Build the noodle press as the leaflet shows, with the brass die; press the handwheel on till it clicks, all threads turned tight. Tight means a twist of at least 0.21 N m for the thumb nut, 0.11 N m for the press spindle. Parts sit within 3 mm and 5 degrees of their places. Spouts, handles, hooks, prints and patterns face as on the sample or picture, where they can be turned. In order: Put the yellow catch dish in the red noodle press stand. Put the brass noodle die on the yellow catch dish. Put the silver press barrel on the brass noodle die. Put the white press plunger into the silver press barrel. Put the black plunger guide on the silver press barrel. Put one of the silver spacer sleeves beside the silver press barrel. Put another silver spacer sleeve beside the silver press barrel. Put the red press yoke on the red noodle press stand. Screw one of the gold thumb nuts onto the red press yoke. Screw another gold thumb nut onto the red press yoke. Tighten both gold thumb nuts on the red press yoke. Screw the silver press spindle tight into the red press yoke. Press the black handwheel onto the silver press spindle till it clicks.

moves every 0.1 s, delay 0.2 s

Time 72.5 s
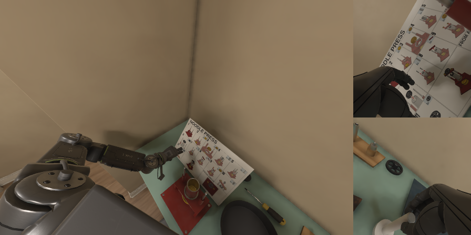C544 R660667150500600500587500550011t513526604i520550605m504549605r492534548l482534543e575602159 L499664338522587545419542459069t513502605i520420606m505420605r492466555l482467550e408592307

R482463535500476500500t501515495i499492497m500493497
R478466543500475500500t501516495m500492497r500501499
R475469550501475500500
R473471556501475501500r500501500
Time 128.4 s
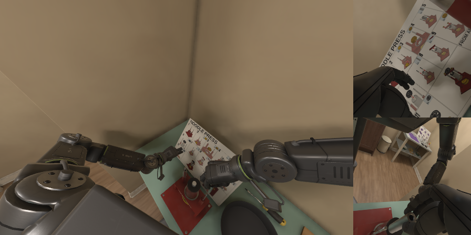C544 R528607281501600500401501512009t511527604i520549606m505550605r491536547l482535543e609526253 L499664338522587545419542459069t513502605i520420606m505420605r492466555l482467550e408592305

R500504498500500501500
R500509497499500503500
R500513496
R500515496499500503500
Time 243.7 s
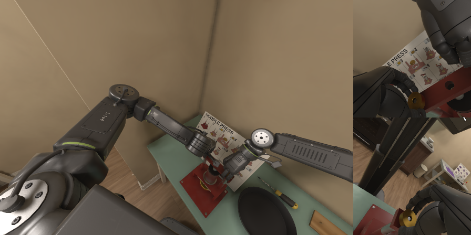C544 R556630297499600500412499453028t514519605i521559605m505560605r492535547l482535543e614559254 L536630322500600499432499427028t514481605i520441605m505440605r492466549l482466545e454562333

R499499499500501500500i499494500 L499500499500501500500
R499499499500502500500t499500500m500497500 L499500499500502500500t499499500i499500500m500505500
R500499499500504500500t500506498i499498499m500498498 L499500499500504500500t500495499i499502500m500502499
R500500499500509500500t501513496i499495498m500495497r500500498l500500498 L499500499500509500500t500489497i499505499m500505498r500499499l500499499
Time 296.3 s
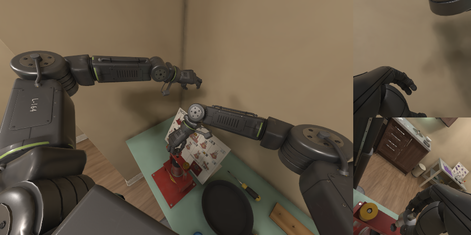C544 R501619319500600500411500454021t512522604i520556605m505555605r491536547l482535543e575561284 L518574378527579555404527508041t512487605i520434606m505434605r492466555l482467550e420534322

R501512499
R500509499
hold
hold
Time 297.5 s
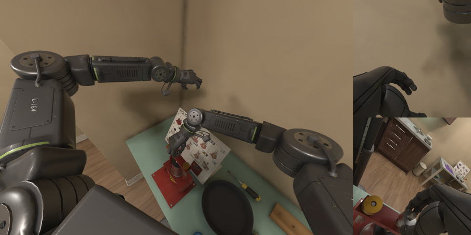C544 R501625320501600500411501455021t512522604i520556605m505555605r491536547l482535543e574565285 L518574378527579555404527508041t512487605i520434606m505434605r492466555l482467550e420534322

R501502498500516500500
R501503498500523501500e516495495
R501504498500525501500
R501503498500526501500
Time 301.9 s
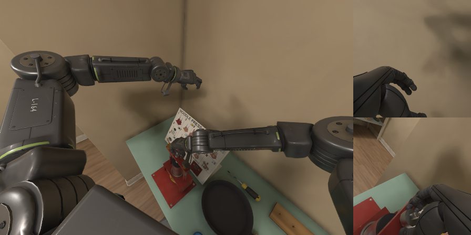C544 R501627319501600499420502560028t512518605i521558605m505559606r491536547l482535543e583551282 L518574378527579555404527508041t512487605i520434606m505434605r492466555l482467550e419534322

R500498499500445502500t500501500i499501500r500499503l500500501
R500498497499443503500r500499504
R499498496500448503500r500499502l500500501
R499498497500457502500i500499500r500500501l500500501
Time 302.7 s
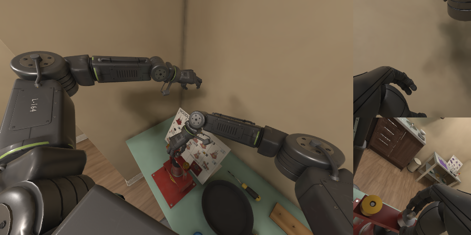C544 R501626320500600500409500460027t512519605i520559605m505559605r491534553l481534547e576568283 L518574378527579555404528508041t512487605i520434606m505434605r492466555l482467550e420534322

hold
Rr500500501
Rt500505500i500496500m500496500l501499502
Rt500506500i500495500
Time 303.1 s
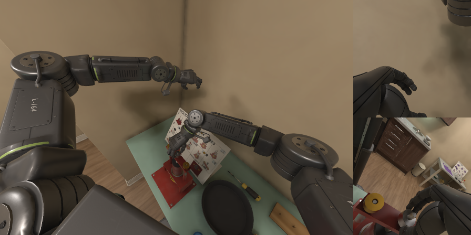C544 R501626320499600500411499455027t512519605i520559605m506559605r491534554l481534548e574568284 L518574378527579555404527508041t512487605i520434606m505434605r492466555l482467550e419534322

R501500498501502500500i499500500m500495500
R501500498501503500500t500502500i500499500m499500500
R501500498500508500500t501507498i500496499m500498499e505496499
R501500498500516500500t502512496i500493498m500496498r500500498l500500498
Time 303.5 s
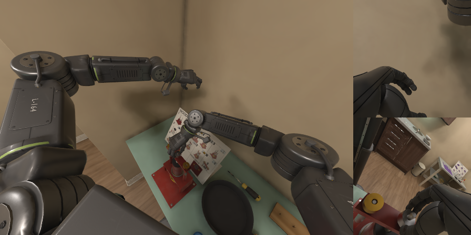C544 R501626320500600500410500455023t512521605i520558606m506556605r491534555l482533550e575568284 L518574378527579555404528508041t512487605i520434606m505434605r492466555l482467550e420534322

R501500498500527500500m500495498
R501500498500538500500t502512497r500500497l501500498
R501499498500546501500l501501498e522474494
R500499498500551501500i498493499r500500498
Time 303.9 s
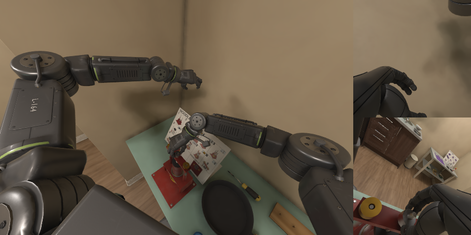C544 R501627320500600500403500474021t512522604i521557605m505556605r491534554l482533548e578567283 L518574378527579555404528508041t512487605i520434606m505434605r492466555l482467550e420534322

R500499497500553501500t503513497m500495499r500500498l500500498e505454500
R500499496499551502500t503515496i498491498m500494498r500500498l500500498e507478498
R499499496499550502500r500500498e508504496 Le502499501
R499499497500551502500r500501498l500500498
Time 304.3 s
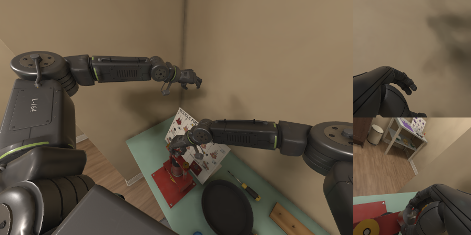C544 R501627320502600501405502530021t512523604i520558606m505555605r492533551l482534546e583555282 L518574378527579555404527508041t512487605i520434606m505434605r492466555l482467550e419534322

R499499498501554502500t505515496r500501498
R499498499502556502500t506515496l500501499
R499498499502554501500e484527505
R498498499501547501500e479515508
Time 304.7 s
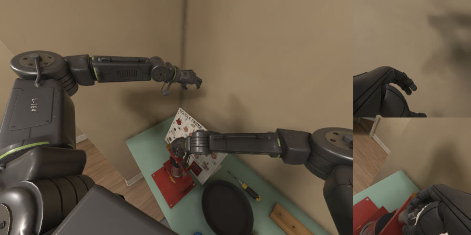C544 R501627319501600499435501576020t510523604i520557605m505556605r492534549l482534543e585559280 L518574378527579555404527508041t512487605i520434606m505434605r492466555l482467550e419534321

R498499499501537501500t506515496r500501499
R498499499501523500500
hold
R499499499500505500500
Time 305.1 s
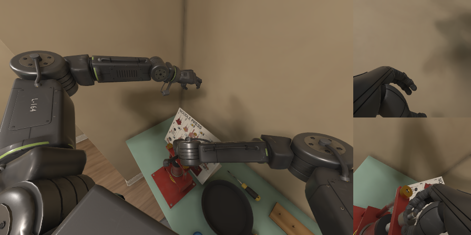C544 R501627320499600500479500598021t510522604i520556605m505555605r492535548l482535543e580565282 L518574378527579555404527508041t512487605i520434606m505434605r492466555l482467550e419534322

hold
hold
R498498500500500500500t507515496r500501499
R499499500500495500500t503507498i499496499m500497499
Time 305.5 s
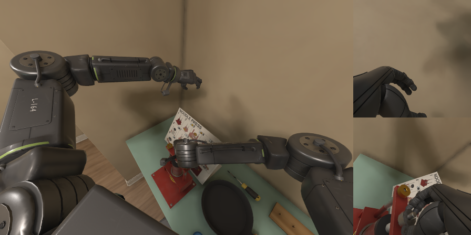C544 R501627320499600501486499599021t510523604i520556605m505555605r492535547l482535543e578566283 L518574378527579555404527508041t512487605i520434606m505434605r492466555l482467550e419534322

R499499500500487499500t499500500i500501500m500501500r500499500
R499499499500473499500t500499500r500499501e516488495
R499499499500459499500t500499500i500502500m500502500
R501500499500449500500t501499500i500502500m500502500
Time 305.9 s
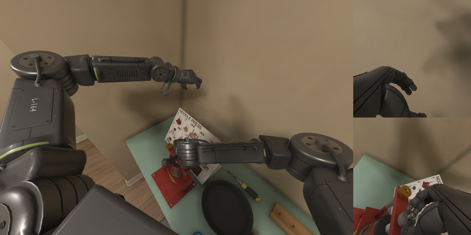C544 R501627320499600501477499597023t510520604i520557605m505556605r492535547l482535543e579566282 L518574378527579555404527508041t512487605i520434606m505434605r492466555l482467550e419534322

R502499498500444500500e511464498
R503498499500446501500
R502497501501450501500e495469503 Le501502501
R500497503501451501500e498505501
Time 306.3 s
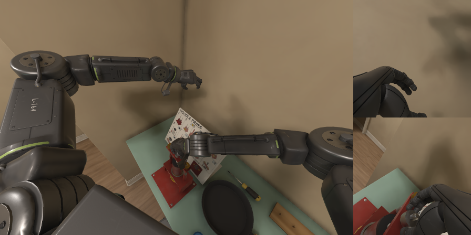C544 R501628319501600499429501570027t511519605i520559605m505559605r492535548l482535543e584559281 L518574378527579555404527508041t512487605i520434606m505434605r492466555l482467550e420534322

R499497502501449501500
R500498499500445502500r500500501l500499501
R500498497500442503500t501500500l500498502
R500498497500445503500r500499505l500499502
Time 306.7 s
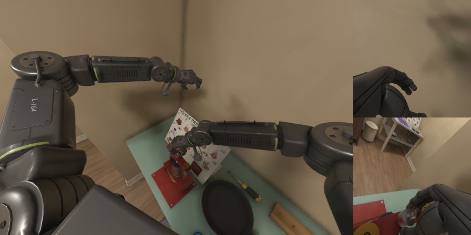C544 R502627320502600500403502522027t511519605i520559605m505559605r492535548l482535543e584555281 L518574378527579555404528508041t512487605i520434606m505434605r492466555l482467550e420534322

R499498497500454502500
R499498497500467501500l501500501e476509508
R500499497500481501500i500498500l501500501
Rt501500500i500499500r500500501l500499503
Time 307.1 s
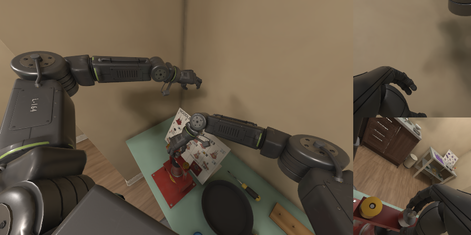C544 R501627320500600500406500465028t511519605i520560605m505559605r492534552l482534545e578568282 L518574378527579555404527508041t512487605i520434606m505434605r492466555l482467550e419534322

Rm500501500r500500502
Rl500500503
hold
Rt500503500i500497500m500498500r500500501
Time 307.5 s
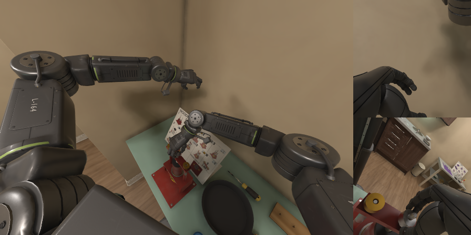C544 R501627320499600500411499455027t512519605i520559605m505559605r492534554l482533548e575568284 L518574378527579555404527508041t512487605i520434606m505434605r492466555l482467550e420534322

Rt500506500i500494500m500496500
R500499498500501500500i500499500m500496500
R501500498500503500500t501500500m500495501
R501500498500505500500t501506499i499495499m500499500
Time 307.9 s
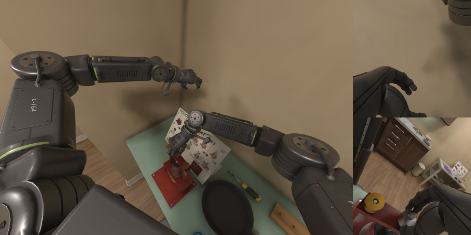C544 R501627320499600500411499455023t512521605i520557606m505557605r492534555l482533550e575568284 L518574378527579555404528508041t512487605i520434606m505434605r492466555l482467550e420534322

R501500498500513500500t501512497i499492498m500497498r500500498l500500498
R501500498500523500500m500496497
R501500498500535500500t502512497i499492498m500495498r500500497l501500498e521487494
R501499498500545500500l501501498
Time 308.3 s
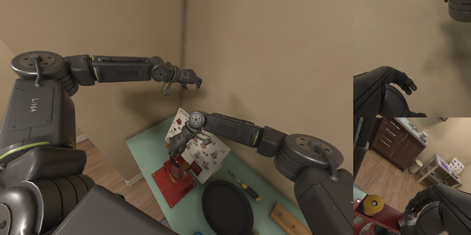C544 R501627320499600500407499463022t512522605i520557606m505556605r492534554l482533549e576568283 L518574378527579555404528508041t512487605i520434606m505434605r492466555l482467550e420534322

R501499499500551500500t503512497r500500498
R501499499500553501500t503514496i498491498m500494498r500500498l500500498
R501499498500552501500t503515496i498490498r500500498l500500498e503460500
R500499497500550502500t502516496m500494498r500500498
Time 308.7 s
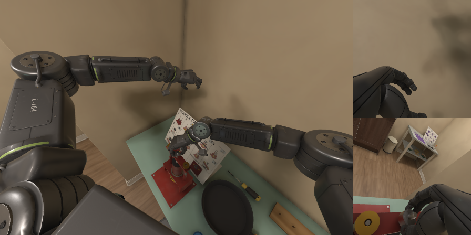C544 R502627320501600500401501512021t512523605i521557606m505556605r492534552l483534546e583562282 L518574378527579555404527508041t512487605i520434606m505434605r492466555l482467550e419534322

R499500497500550502500i498489497r500500498l500500498
R499499498500552502500r500500498
R500499499501554502500r500501498l500501499
R500499499502555501500e487531504
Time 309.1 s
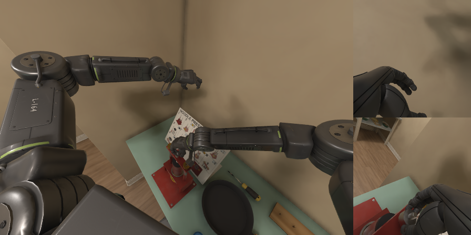C544 R502627319501600499422502563021t511523605i520556606m505556605r492534549l482534544e585553281 L518574378527579555404528508041t512487605i520434606m505434605r492466555l482467550e420534322

R500499499502549501500
R499499499501540500500
R500499499501527500500t504516495r499501499l500500499
hold
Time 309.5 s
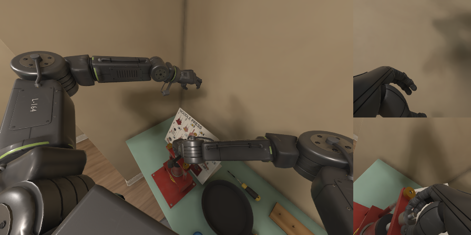C544 R501627320499600500469500595021t511522605i520556606m505556605r492535548l482535543e582563282 L518574378527579555404527508041t512487605i520434606m505434605r492466555l482467550e419534322

R500499499
hold
hold
Rt506517495i499491498r500501500
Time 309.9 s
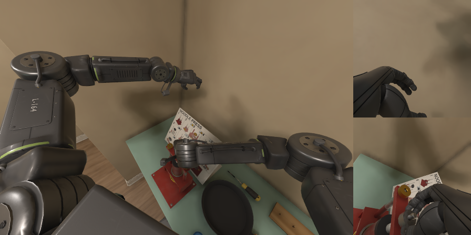C544 R501627320499600501486499599021t511522605i520556606m505555605r491535547l482535542e578566283 L518574378527579555404527508041t512487605i520434606m505434605r492466555l482467550e419534322

R500499499500498500500t503510498i499495499m500496499
R500499499500493500500t500502500i500499500m500499500r500499500e505495499
R500499499500483500500t500499500i500501500m500501500r500499500
R500499499500468499500t500499500i500502500m500502500
R500500498500455499500t500499500i500502500m500502500e518479494
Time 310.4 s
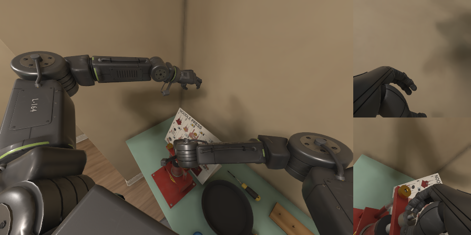C544 R501627320499600501482499598023t511520605i520556606m505556605r491535547l482535542e579566283 L518574378527579555404527508041t512487605i520434606m505434605r492466555l482467550e419534322

R501500498500447500500t500499500i500503500m500502500
R502499498500445500500
R502498499500447501500
R501497501501452501500e494474503 Le501502501
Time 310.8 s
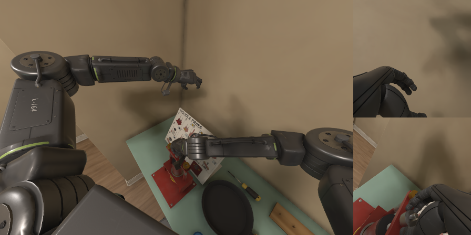C544 R501628319501600500438501578027t511519605i521559606m505559605r491535547l482535542e584560281 L518574378527579555404527508041t512487605i520434606m505434605r492466555l482467550e420534322

R500497503501453501500m500499499e500509500
R500497502501451501500
R500498499500446502500m500499500r500500501l500499502
R500498497499442503500t501501500r500499503l500499504
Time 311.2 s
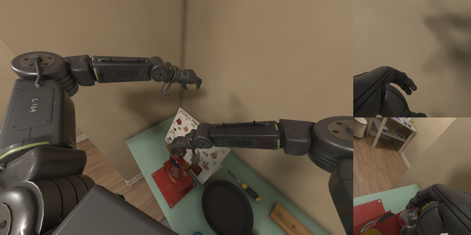C544 R502627320502600500406502534028t511518605i521560606m505559605r491535547l482535542e583551282 L518574378527579555404528508041t512487605i520434606m505434605r492466555l482467550e420534322

R500498496500446503500e475532507
R499498497500455502500e472519508
R499498497500469501500i499499499r500500502l500500501
R499499497500482501500l500500501
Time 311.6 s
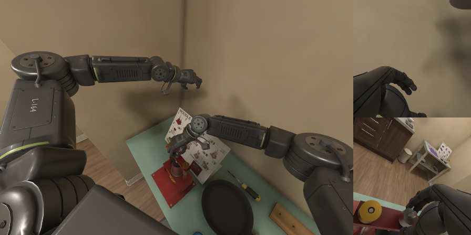C544 R501627320500600500403500474028t512519605i521560606m505559605r492534550l482534546e580566282 L518574378527579555404527508041t512487605i520434606m505434605r492466555l482467550e419534322

hold
R502499498m500501500r500500502l501500501
Rl501500501
Rr500500502l500500501
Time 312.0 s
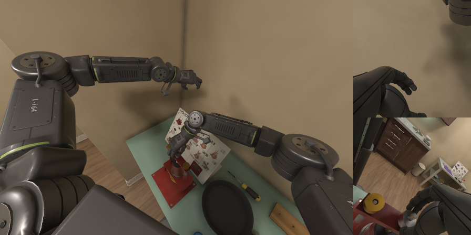C544 R501627319499600500411499455027t512519605i520559605m505559605r492534551l481534547e575569284 L518574378527579555404528508041t512487605i520434606m505434605r492466555l482467550e420534322

Rt501505499i500498500m500497500r500500503l500499503
R500500498500501500500t501507499i500496500m500495500
R500500498501502500500t501506500m500495500
R501500498501503500500t501502500i500501500m500499500
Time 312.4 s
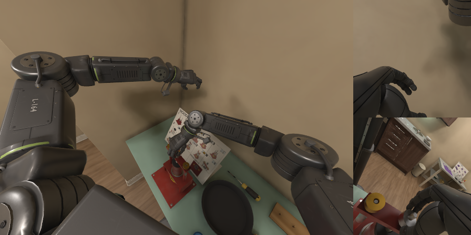C544 R501627320499600500411499454025t512521605i520558605m505558605r492534555l482533549e574569284 L518574378527579555404527508041t512487605i520434606m505434605r492466555l482467550e419534322

R501500498500506500500t501508498i500499500m500498499r500500499l501500499
R501500499500514500500t502514496i499496499m500495498r500500497l501500498
R500500498500524500500t502516495i499493498m500493497e515492496
R500500498500536500500t502516495i499492498m499492497l501500498
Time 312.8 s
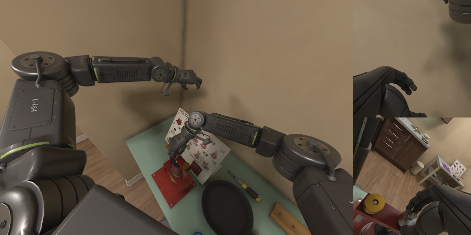C544 R501627320499600500409499459023t512522605i520558605m505557606r492534555l482533550e575568283 L518574378527579555404527508041t512487605i520434606m505434605r492466555l482467550e419535322

R500499498500545500500r500500498l501500498
R500499498500550500500r500500498e517465496
R500499498500551501500t502515496m500493498r500500498l500500498
R500499497499550502500e503465500
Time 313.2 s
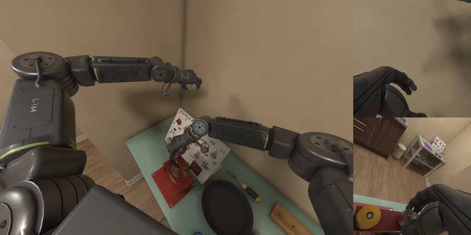C544 R501627320501600501400501498021t512523604i520557605m505556605r492534552l483533547e581564282 L518574378527579555404527508041t512487605i520434606m505434605r492466555l482467550e419535322

R500499497499548502500r500500498l500500498e507495497 Le502502501
R499499497499549502500
R500499498501552502500
R500499499502555502500t504515496r500501498l500501499
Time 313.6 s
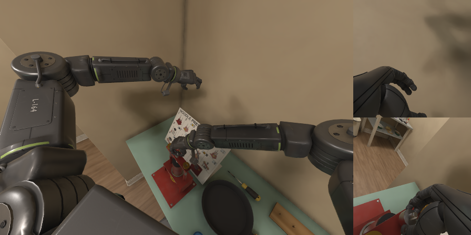C544 R502627319501600499414502550021t511523604i520557605m505556605r492534550l482533545e584553281 L518574378527579555404528508041t512487605i520434606m505434605r492466555l482467550e420534322

R500498499502555501500
R499498500501550501500e480520507
R499499500501541501500
R500499500501528500500r499501499l500501499
